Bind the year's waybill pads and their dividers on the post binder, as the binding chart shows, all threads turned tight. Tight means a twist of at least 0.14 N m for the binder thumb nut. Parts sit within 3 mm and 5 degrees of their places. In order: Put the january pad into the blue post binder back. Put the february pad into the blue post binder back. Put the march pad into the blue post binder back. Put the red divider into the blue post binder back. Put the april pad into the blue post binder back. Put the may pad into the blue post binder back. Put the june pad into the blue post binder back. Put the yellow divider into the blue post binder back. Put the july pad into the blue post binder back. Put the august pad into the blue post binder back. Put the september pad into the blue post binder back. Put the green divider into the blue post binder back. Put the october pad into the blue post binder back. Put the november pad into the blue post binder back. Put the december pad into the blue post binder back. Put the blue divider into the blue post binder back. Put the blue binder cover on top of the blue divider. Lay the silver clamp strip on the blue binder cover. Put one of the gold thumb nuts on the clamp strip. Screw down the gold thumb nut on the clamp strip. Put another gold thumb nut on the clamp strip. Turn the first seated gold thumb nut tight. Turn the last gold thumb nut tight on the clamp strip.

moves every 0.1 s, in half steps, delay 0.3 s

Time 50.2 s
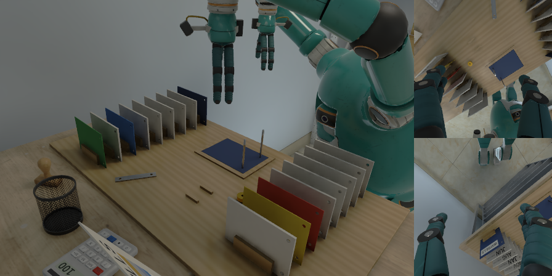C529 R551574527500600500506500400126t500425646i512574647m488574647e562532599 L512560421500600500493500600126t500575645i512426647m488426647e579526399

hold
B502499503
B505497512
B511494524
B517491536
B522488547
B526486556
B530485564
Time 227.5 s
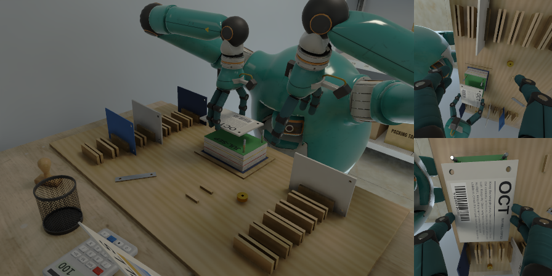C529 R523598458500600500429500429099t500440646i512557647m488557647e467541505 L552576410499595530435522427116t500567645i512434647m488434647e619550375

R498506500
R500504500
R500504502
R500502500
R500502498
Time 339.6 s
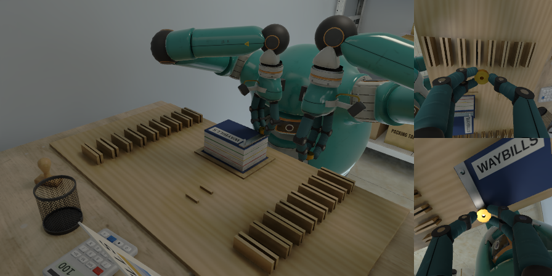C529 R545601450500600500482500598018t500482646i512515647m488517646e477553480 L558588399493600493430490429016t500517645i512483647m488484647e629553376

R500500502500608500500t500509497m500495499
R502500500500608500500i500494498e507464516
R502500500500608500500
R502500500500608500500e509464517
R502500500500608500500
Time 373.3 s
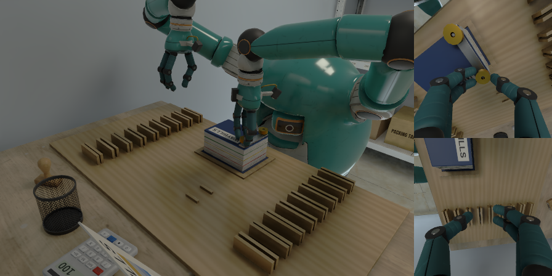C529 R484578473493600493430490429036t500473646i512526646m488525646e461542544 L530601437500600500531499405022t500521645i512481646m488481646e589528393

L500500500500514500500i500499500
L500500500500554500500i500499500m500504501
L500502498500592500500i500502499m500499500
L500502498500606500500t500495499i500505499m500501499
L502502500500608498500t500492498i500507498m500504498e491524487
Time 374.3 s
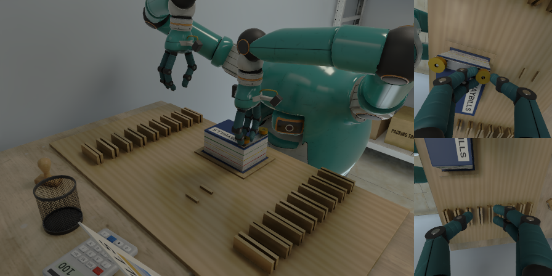C529 R484578473493600493430490429036t500473646i512526646m488525646e461542544 L531601438500600500431500427018t500520645i512484647m488486646e586537388

L498500498498608500500
L498500498498608500500
L498500498500608500500
L496500498500608500500e490522495
L496500498498608500500
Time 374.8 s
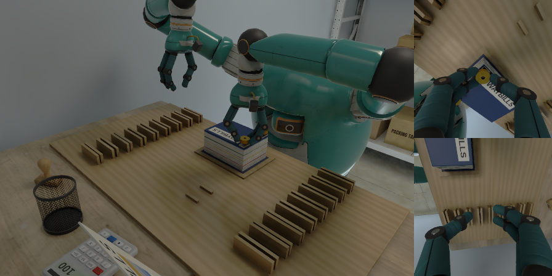C529 R484578473493600493430490429036t500473646i512526646m488525646e461542544 L531601438500600500402500521017t500520645i512484647m488486646e584544385

L496500500500608500500
L496500500500608500500
L496500500500608500500e490522497
L496500500500608500500
L496500502500608500500
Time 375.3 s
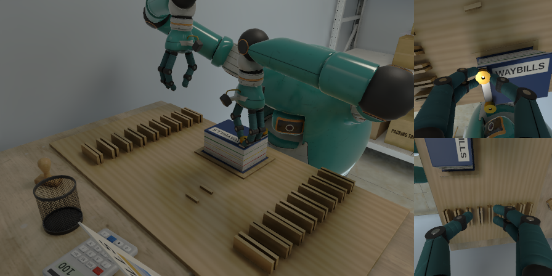C529 R484578473493600493430490429036t500473646i512526646m488525646e461542544 L531601437500600500467500594017t500520645i512484647m488486646e581552383

L496500502500610500500
L496500502500610500500e488524499
L496500502500608500500e498498502
L498500504500608498500e500492502
L498500504500608498500e498496502
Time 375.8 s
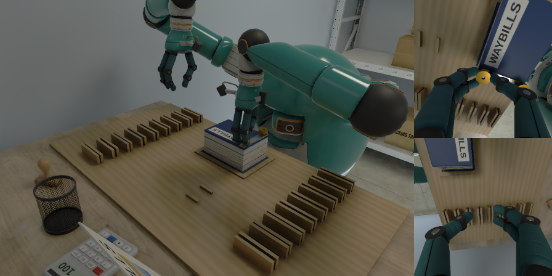C529 R484578473493600493430490429036t500473646i512526646m488525646e461542544 L531601437500600500564500577017t500520645i512484647m488487646e578559382

L498500504500608500500e498498502
L500500502500608500500t500495499i500506498m500503499
L500500502500610500500t500499500i500501500m500501500e494516498
L500502502500596498500t500501500i500499500m500499500
L502502502500554498500t500502500i500498500m500497500
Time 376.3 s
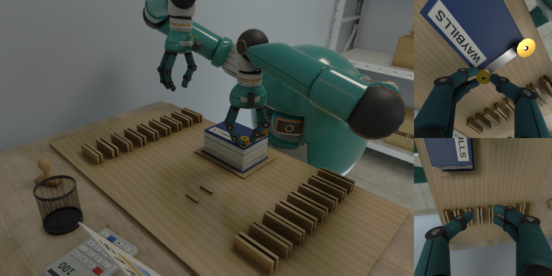C529 R484578473493600493430490429036t500473646i512526646m488525646e461542544 L530601437500600500599500486017t500520645i512485647m488487646e578559382

L502502502500518500500t500504500i500497500m500496500
Li500497500m500496500
Lt500501500
Lt500499500i500495500m500495500
L498498500500478500500i500496499
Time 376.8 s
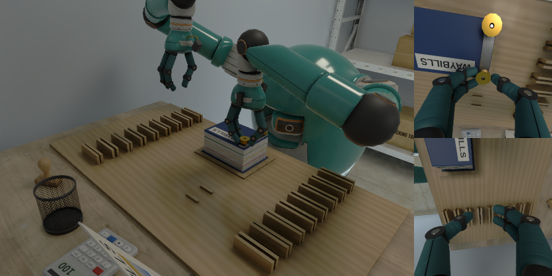C529 R484578473493600493430490429036t500473646i512526646m488525646e461542544 L531601437500600500576500435024t500524645i512482647m488484646e577561382

L498498500500436500500m500496500
L500498500500404500500
L500498500500394500500e512472501
L500500500500392502500t500501500
L500500500500392502500
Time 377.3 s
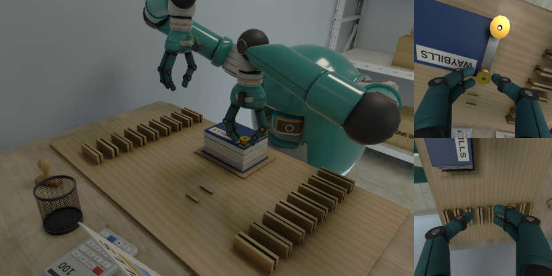C529 R484578473493600493430490429036t500473646i512526646m488525646e461542544 L530601437500600500593500463029t500524645i512477646m488478646e578559382

L500500500502392502500e512476503
L500498500502392502500
L500500500500392500500i500501500e512474503
L500500500500392500500
L500500500500392502500e513470507
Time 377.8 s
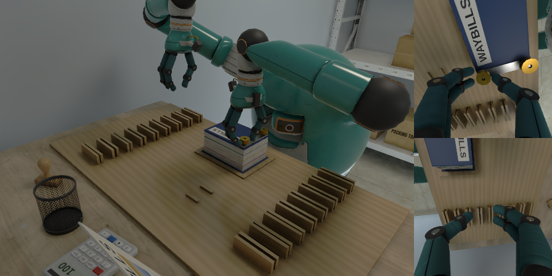C529 R484579473493600493430490429036t500473646i512526646m488525646e461542543 L530601437500600500580500560030t500524645i512476646m488477646e581552383

L500500500500392502500
L500498500500392500500
L500500500502392500500e511476507
L500500500500392502500
L500500500500392502500e511472511
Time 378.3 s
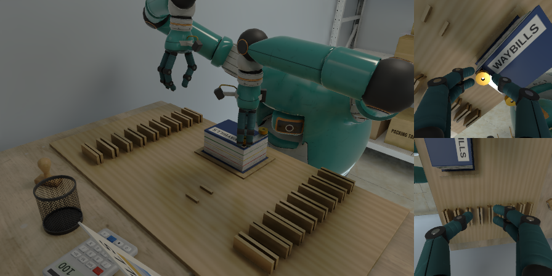C529 R484578473493600493430490429036t500473646i512526646m488525646e461542544 L530601438500600500490500600030t500524645i512477646m488477646e583545385

L500500500500392500500
L500500500500392500500
L498500500500392502500e511470513
L500498500500392502500
L500498500500392502500
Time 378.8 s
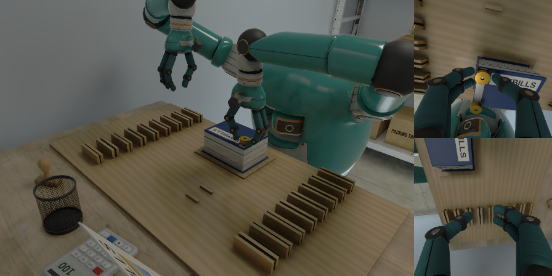C529 R484578473493600493430490429036t500473646i512526646m488525646e461542543 L530601437500600500410501543030t500524645i512477646m488477646e586538387

L500500500502392500500e509472515
L500500500502392500500
L500500500500392500500e505484512
L500500500500392500500e502494506
L500500500500392502500e500502498
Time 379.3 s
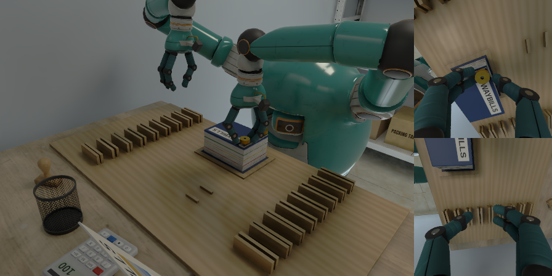C529 R484578473493600493430490429036t500473646i512526646m488525646e461541544 L530601437500600500416500445030t500524645i512477646m488477646e589529392

L500500500500392502500t500495500i500504500m500504500
L500500500500392500500
L500500500500412500500t500495500i500504500
L500500500500454500500t500498500i500504500m500504500
Lt500501500i500504501m500504501
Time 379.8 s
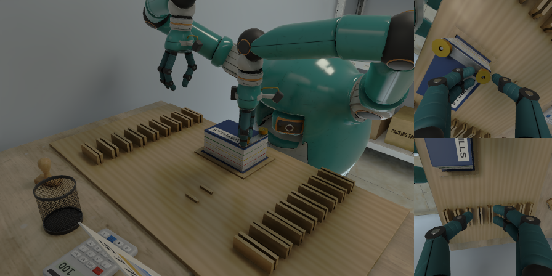C529 R484578473493600493430490429036t500473646i512526646m488525646e461541544 L530601437500600500503500400026t500522645i512479646m488479646e589527394

Lt500500499i500504500m500504500
Li500499500m500505500
L502500502500522500500t500499500i500499500m500505500
L502500500500564500500t500500501m500505500
L500500498500596500500t500496499i500504499m500502499
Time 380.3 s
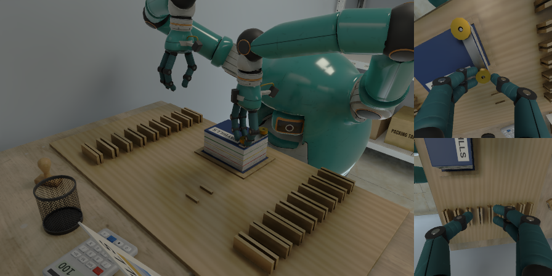C529 R484578473493600493430490429036t500473646i512526646m488525646e461541544 L530601437500600500533500406021t500522646i512483647m488484647e590526395

L500500498500606498500t500490496i500509497m500506497
L500500500500608498500t500484493i500514495m500510495e493524484
L500500500500608500500t500483493i500516494m500513494
L500500498498608500500t500489496i500512496m500509496
L500500498498608500500i500511496
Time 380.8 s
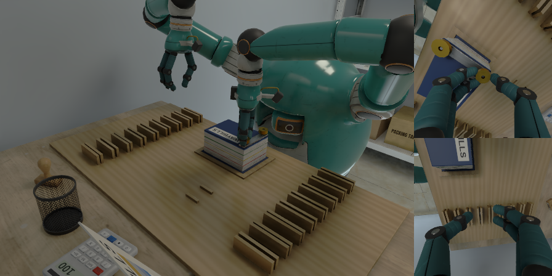C529 R484578473493600493430490429036t500473646i512526646m488525646e461542544 L530601438500600500462500407017t500520645i512484647m488488646e588532390

L500500498500608500500t500488496i500512496m500510496e493524488
L500500498500608500500t500486495i500514495m500512495
L498500498500596500500t500484493i500515494m500513494
L498500496498576500500
L498500496498560500500
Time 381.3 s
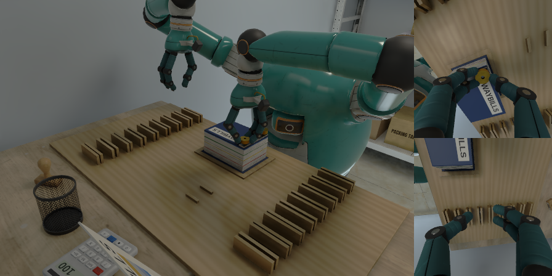C529 R484578473493600493430490429036t500473646i512526646m488525646e461542544 L531601438500600500401500484016t500519645i512484646m488488646e585540386

L498500498500554500500t500485494
L496500496500554500500e496508498
L496500498500554500500
L496498498500554500500
L496500498500554500500
